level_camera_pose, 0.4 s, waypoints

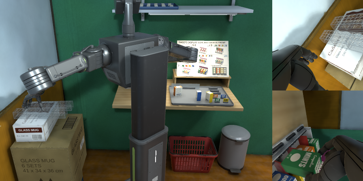R 86 659 1889, -3 75 66, -100 1 -6, 26, tips 13 13 105, 14 64 106, 5 37 52, -9 36 47, -18 35 43. L -554 620 1195, 0 100 0, 92 0 -40, 81, tips 13 10 103, 18 -89 104, 3 -90 105, -11 -90 102, -24 -88 86. Base. Camera 802, 0 40 92, 100 0 0
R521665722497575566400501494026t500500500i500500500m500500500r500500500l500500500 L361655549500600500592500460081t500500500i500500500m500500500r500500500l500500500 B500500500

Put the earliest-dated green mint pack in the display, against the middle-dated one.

R489664719498574567400500496011t502514498i500486497r501499500
